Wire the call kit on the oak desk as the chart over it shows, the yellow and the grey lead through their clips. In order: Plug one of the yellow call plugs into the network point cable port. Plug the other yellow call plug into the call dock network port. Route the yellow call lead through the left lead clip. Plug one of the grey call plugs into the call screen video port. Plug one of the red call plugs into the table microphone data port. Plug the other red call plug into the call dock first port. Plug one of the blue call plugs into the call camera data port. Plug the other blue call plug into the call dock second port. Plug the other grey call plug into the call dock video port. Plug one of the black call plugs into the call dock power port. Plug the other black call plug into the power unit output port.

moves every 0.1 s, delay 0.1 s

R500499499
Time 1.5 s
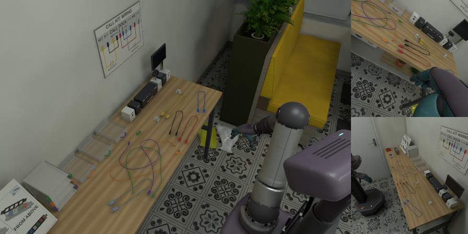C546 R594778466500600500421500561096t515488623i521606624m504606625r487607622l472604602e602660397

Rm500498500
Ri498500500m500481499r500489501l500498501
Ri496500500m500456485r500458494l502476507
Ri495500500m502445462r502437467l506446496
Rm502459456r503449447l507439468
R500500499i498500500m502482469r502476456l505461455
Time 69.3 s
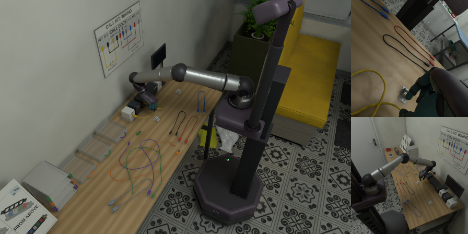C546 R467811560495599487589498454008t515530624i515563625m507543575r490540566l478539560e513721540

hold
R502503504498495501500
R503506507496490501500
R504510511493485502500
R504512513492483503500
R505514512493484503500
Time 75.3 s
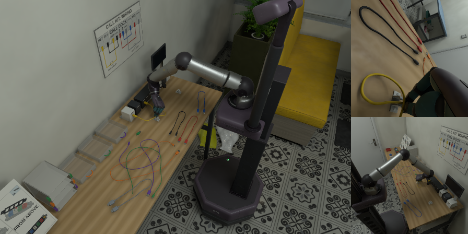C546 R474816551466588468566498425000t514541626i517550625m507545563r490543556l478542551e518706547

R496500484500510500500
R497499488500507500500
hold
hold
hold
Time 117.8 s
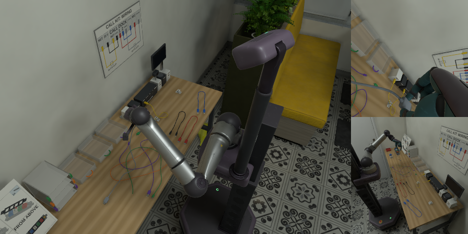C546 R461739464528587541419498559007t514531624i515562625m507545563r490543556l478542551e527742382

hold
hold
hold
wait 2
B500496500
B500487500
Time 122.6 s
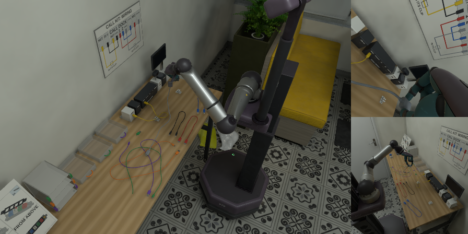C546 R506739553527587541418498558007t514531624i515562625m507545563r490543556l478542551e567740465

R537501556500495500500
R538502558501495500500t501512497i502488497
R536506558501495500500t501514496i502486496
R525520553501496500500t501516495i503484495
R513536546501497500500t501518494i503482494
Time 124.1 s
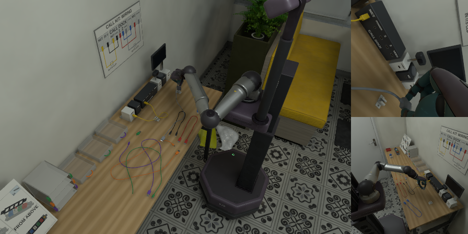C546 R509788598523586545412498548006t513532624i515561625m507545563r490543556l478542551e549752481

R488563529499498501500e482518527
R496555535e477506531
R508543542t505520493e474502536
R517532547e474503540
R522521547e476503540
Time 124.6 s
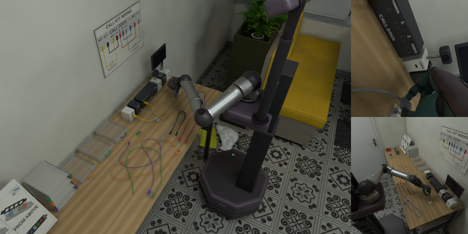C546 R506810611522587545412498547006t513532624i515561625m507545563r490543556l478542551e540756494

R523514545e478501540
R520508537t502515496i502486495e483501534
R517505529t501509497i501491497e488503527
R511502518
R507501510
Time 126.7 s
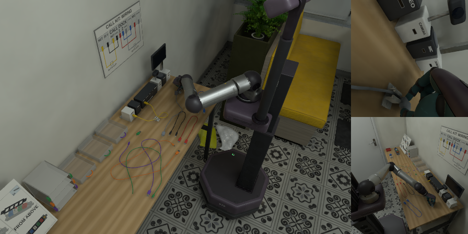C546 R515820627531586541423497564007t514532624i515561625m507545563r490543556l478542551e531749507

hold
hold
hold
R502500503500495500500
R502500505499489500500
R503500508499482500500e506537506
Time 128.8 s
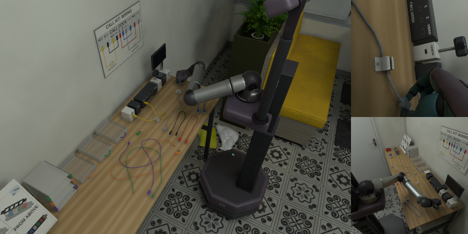C546 R513818643484586548405499470006t514533624i516561625m507545563r490543556l478542551e530768546

R493492515500475500500t504524491i505476490e507502544
R492492514500476501500t504526490i505473488e507499543
R491493513499476501500t504528489i506472487e508498542
R489492513499476501500t503521492i504478491
R488492513499475500500t502512496i503486495m500500499r499501499
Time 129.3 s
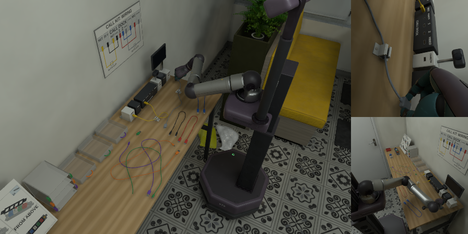C546 R509815648469587539420498440006t514533624i515561625m507545563r490543556l478542551e533768562

R487492512499475500500
R485493512497476500500i502486496
R484494511495477499500i501487496m500500501
R485495510494480499500
R487496508495484499500
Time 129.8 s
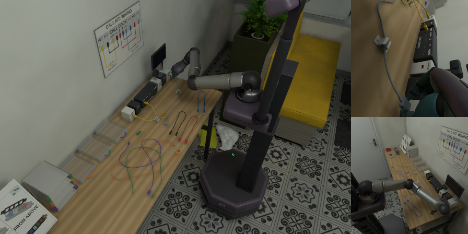C546 R502813652459588524443496418006t515532624i515562626m507545562r489543555l478542551e537764579

R492497505496490500500
R496497502498495500500
hold
Rt500512497i503486495
hold
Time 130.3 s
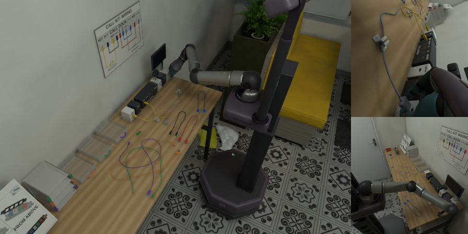C546 R499812653457589515453493412006t515532624i515562626m507545563r489543555l478542551e540761585

hold
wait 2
R500500499
hold
hold
R498500501
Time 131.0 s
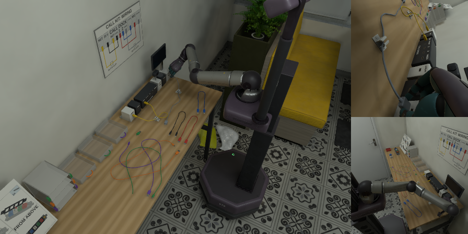C546 R499812653457589515453493412007t515531624i517561625m507545563r489543555l478542551e540762585

R496499502500501501500
R494499503
R494499503
hold
Rt500515495i501486495
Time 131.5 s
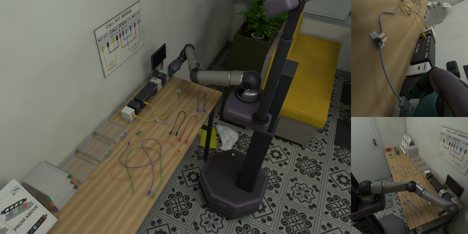C546 R497812654457589516452492412007t515531624i517561625m507545563r489543555l478542551e540761586

Rt500518494i502483494
Rt500521493i502480492
Rt500523492i503477491
Rt501526490i505475489
R498499501501500500500t502530487i506471486
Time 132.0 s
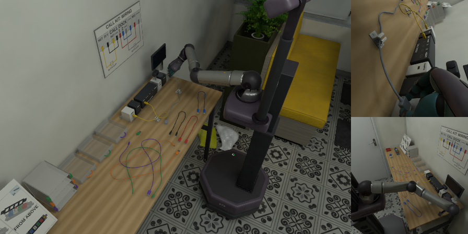C546 R497812654457589515452492412006t516532624i515561625m507545563r489543555l478542551e540761586

R497499502502497500500t501531487
R495499503503495499500i506470485
R494499504504493499500
R492499505504492499500
R491500505504492499500
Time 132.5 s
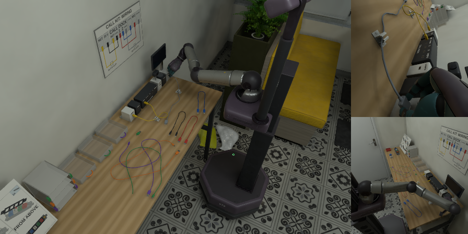C546 R496812655457589516458496410006t516532624i516561625m507545563r489543555l478542551e541760588

R490500505504493499500
R492500504503495500500
hold
R495500503t501530487
hold
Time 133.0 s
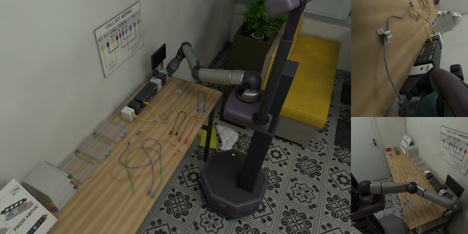C546 R495812656457589515464499407005t519533624i516561625m507545563r489543555l478542551e543759590

hold
hold
R497500501500501501500
R499500499500502501500
R500501498499503501500
R501501497499503501500
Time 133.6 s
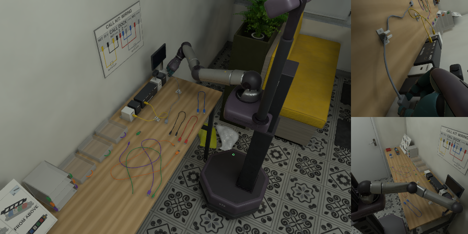C546 R495812656457589516462499407005t519533624i516561625m507545563r489543555l478542551e542759589

hold
R500500498
R500500498
hold
hold
hold
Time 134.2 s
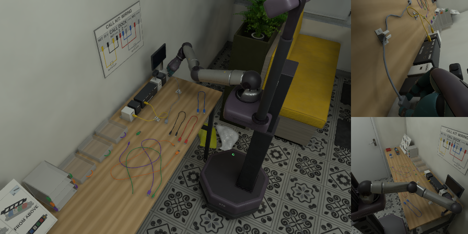C546 R496812656457589516461498408006t518532624i515561625m507545563r489543555l478542551e542760588

Rt501516495i502484495
Rt501500500i500499500
Rt500498500i500502500
Rt500496500i500504500
Rt499495500i500506500m500500502r500499502l500499501
Rt498495500m500500504r501496504l501498505
Rt498497500m499500506r500499505l500499503
Rt498499500m499500506r500499503l501498505
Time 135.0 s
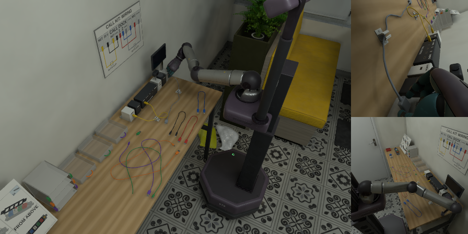C546 R495812655457589516461498408016t517525624i516568625m507545566r490541558l478541554e542760588

Rt499501500r500501505l500500503
Rl500500502
Rm500500502l500500502
Rm500500502r500500502
Rm500500502
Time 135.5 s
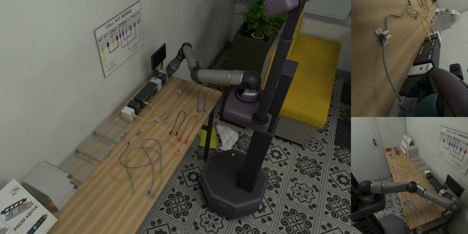C546 R495812655457589516461498408016t515526624i516568626m506544573r490541565l478540559e542760588

Rm500500502r500499501l501500501
Rr500499501
R502494499m500499501e501502500
R504486498m500499501l500499501
R509477496500501501500
R515471492500502501500
R523469488501503502500
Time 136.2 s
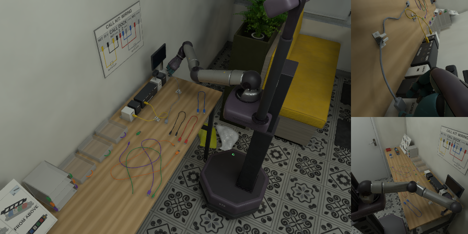C546 R497806655457589516460497408015t515526624i516568626m506543574r490540566l478539560e540759586

R529471484502505503500e481487475
R531476483502505503500e479476473
R527482484501505502500e482472479
R520489487500503501500e487474485
R512494492500502500500
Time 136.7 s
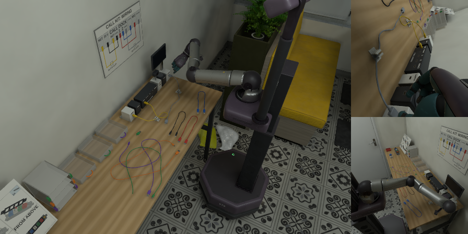C546 R507797649455587521454498411015t515526624i516568626m506543574r490540566l478539560e533752578

hold
hold
hold
hold
Re499492501
Re498477503
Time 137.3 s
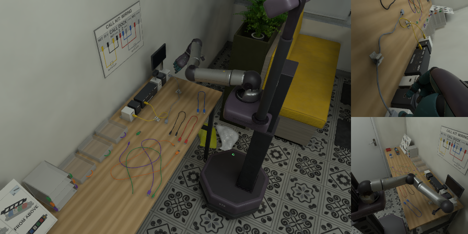C546 R509797648455587522454498411015t515526624i516568626m506543574r490540566l478539560e532749577

Re497460503
Re499451507
hold
R501499499
hold
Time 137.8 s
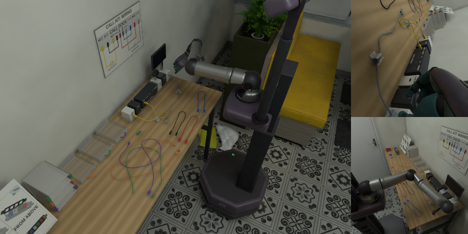C546 R509797648455586522454498411015t515526624i516568626m506543574r490540566l478539560e532736578

Re512446514
Re524418524
Re531412527
Re533433525
Re532451523
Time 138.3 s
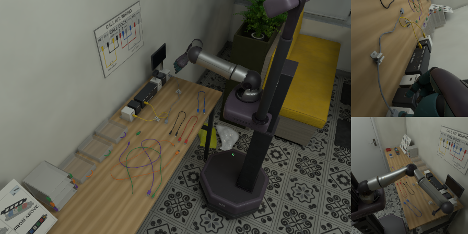C546 R509797649455586522453498412015t515526624i516568626m506543574r490540566l478539560e539712585

Re533460523
Re535465524
Re537470524
Re539474525
Re540478525
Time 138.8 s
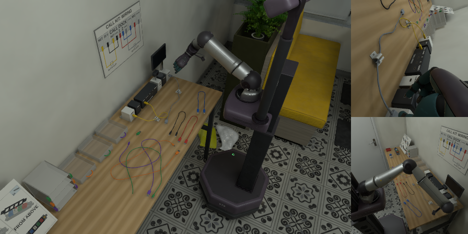C546 R509797648455587522454498411015t515526624i516568626m506543574r490540566l478539560e553698594

Re539482524
Re530489518
hold
hold
hold
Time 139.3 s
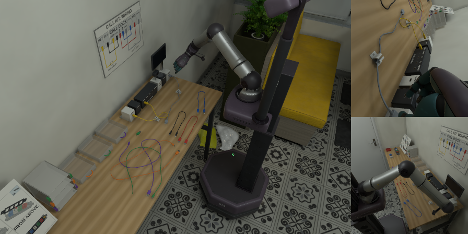C546 R509797648455587522454498411015t515526624i516568626m506543574r490540566l478539560e564693601

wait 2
Rt500498500i499502500
Rt500490502i499512502
Rt499476502i499523502
Rt500470500i500528499
Rt500472497i500525496
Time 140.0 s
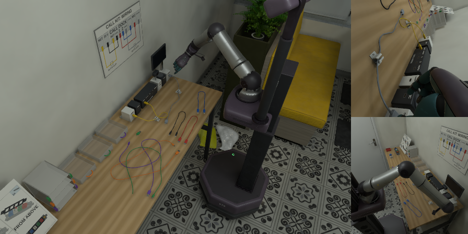C546 R509797648455587522454498411041t515509627i514587628m506543574r490540566l478539560e564693601

Ri501514496
hold
hold
hold
hold
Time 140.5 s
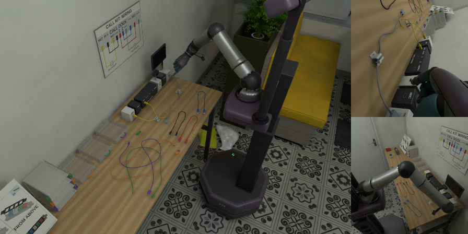C546 R509797648455587522454498411070t515488623i515601625m506543574r490540566l478539560e564693601

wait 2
R501499489500497501500t500515501i499491500
R501500477500493501500t500517499i499489500
R502501460499488502500t500515497
R502502447499484502500t500510491i500490489
R503503436499481503500t501512485i501488483
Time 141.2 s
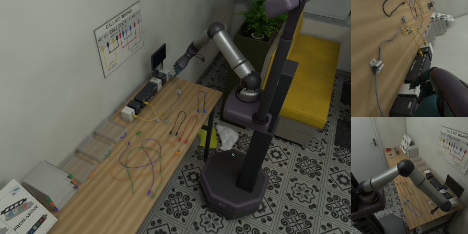C546 R509797639452586516463497407044t515507620i515588624m506543574r490540566l478539560e563691598

R503503430499479503500t501511486i502490484
R503504427499477503500t501512491i502491491e495486484
R503503427499476503500t501510497i502490498
R503503427498476503500t500505499i500495500
R503503427498476503500i500495500
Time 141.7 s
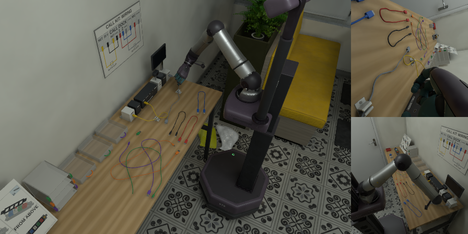C546 R510799611445584500492495400019t517523607i517570608m506543574r490540566l478539560e561685592

R503504426498475503500i500497500
R503504427498475503500
R503504427498475503500t501503500
R503504427498475503500t501503499i501496498m500500499l501500499
R502503427498475503500t501503500i500499500m500500501l501500500
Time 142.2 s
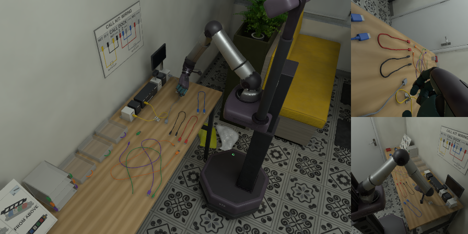C546 R511801581445581480526493404015t517525606i517567607m506543574r490540566l478539560e556682584

R502503427499475503500t500503499i500496499m500500499r500500499l500500499
R502503427499476503500t500500501i500502501m500500501r500500501l500500501
R502504427499476503500r500500501
R502504427498476503500e485502476
R502504427498476503500
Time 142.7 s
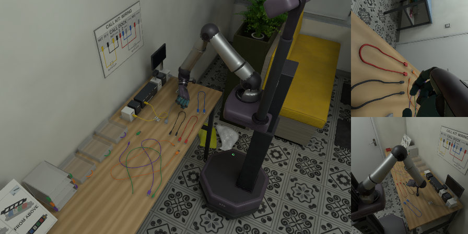C546 R511802552452579461556494417014t517526607i518567608m506543575r490540567l479539560e550682573

R502503427498477503500r500500499l500500499
R502503427499477503500
R502506428499477503500
R502511431499476503500
R502519439499476502500
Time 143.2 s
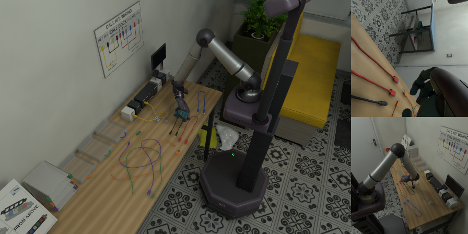C546 R512804522464576446579495439014t517526607i518568608m506543575r490540566l478539559e543684562

R501525448499477502500
R501526461499480501500
R501522473499484501500
R501514485
R502507494500495500500
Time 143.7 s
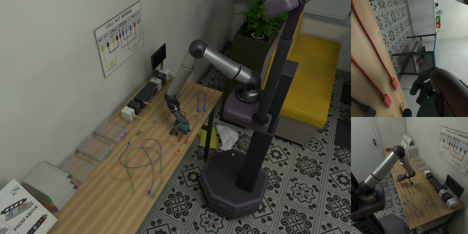C546 R513813507478575438592496462014t517526607i518568608m506543575r490540566l478539559e535694552

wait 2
R501500500
hold
R500501500
R499508502
R498516503
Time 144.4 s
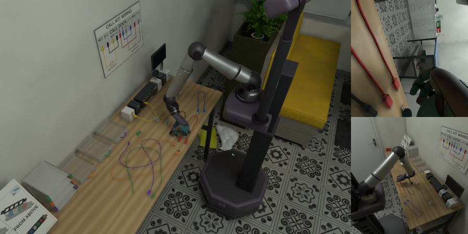C546 R513814506479575438593496463014t517526607i518568608m506543575r490540566l478539559e534695551

R498521503
R498521503
R498519502
R498516502
R496513502
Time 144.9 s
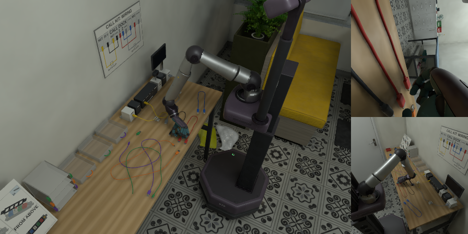C546 R511822507479575438593495463014t517526607i518568608m506543575r490540566l478539559e531702552

R495510503
hold
hold
R500501501
hold
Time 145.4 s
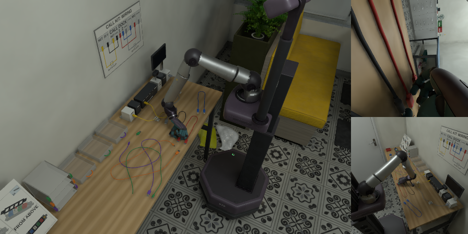C546 R510825508479575438593496463014t516527606i518568608m506543575r490540566l478539559e530705552

hold
Rt501504501i500495500
hold
Ri500495500
Ri500495500
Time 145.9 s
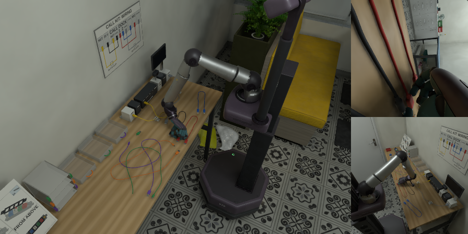C546 R509825508479575438593496463009t516530606i518564608m506543575r490540566l478539559e530705552

Rt502502500i501495500
Ri501495500
Rt501503500i500495500
Rt501500499i500498499m500500499
Rt501503498i501496498m500500497r500500498l501501498
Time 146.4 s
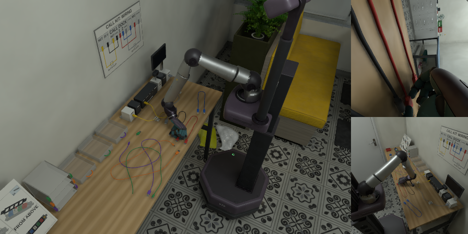C546 R509825508479575438593496463005t517532606i518560608m506543574r490540566l478539559e530705552

R501501500t501506497i501494496r500500497
Rm500500497r500500497l501500497
Rt501506498i501493497m500500497r500500497l500500498
Rm500500497r500500497l500500498
Rm500500497r500500497l500500498
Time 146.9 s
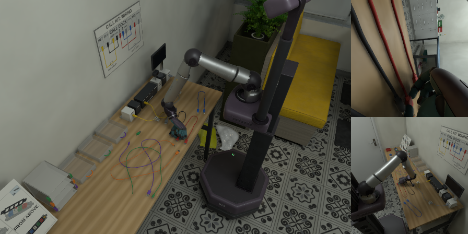C546 R509825508479575438593496463004t517533606i518560608m506543569r490540561l479540556e530705552

hold
Rm500500497r500501497l501501498
hold
R501499501t502507497i502491496m500500497l500501498
R501492505500501500500t502510495i502488494r499501498e503494506
R500482511500502500500m500501498l500501498
R500468518500504500500t501510495r500501499
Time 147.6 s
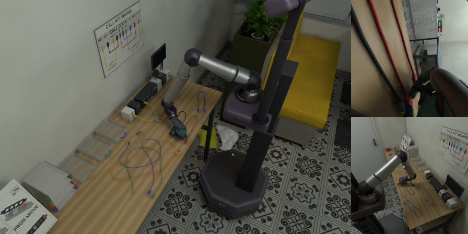C546 R509824508479576438593496463004t518533606i518559608m506543564r490541557l479541552e530704553

R499459526500505500500t500506497i501493497m500501498r500501499l500501499
R499457535500508500500t500505497i501494497m500501499
R500462544500512500500r500501499
R500473555500517500500
R501483563499521500500t500505498
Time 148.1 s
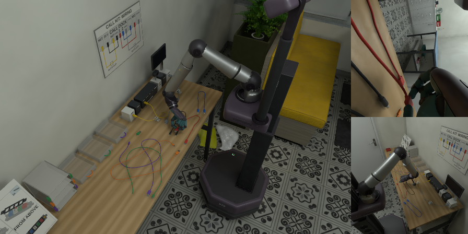C546 R508810520472576441588496453005t517533606i518559608m506545563r490542556l478542551e538691560

R501491567499523500500
R502495569500524500500e520495541
R501497568500525500500
R501498567500525500500
R501498566500525500500
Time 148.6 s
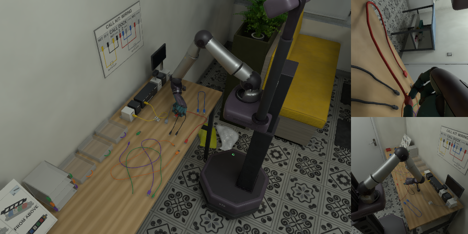C546 R507807547455575452570495428005t517533607i518559608m506545563r490543556l478542551e546688575

R501498565500525501500
R501498565500525501500
R501498564500525501500
R501498564500525500500
R501498564500526500500
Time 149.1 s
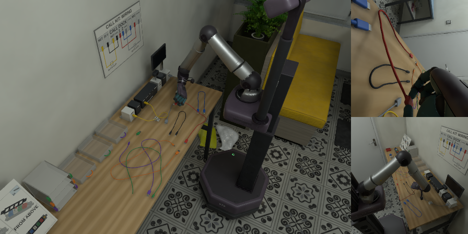C546 R506806573441575469542495409005t517533607i518559608m506545563r490543556l478542551e553689586

R500498564500526500500
R500498564500526500500
R500498565501525500500
R500498565501525500500
R500498566501525500500
